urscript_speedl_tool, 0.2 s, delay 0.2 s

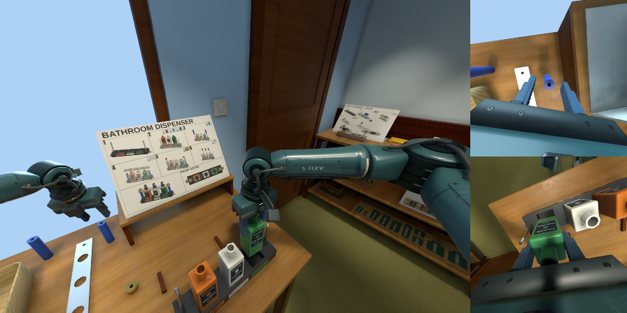R 50 383 308, 0 100 1, -86 1 -51, 52. L -470 420 381, -6 96 26, 96 -2 27, 50. Base. Camera 546, 0 46 89, 100 0 0

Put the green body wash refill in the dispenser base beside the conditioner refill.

speedl(in_tool([0.000, -0.002, 0.031, 0.00, 0.00, -0.05]), a=5) # right
rq_move(158) # right
speedl(in_tool([0.000, 0.000, 0.000, 0.00, 0.00, 0.00]), a=5) # left
rq_move(140) # left
set_base([0.000, 0.000, 0.00])
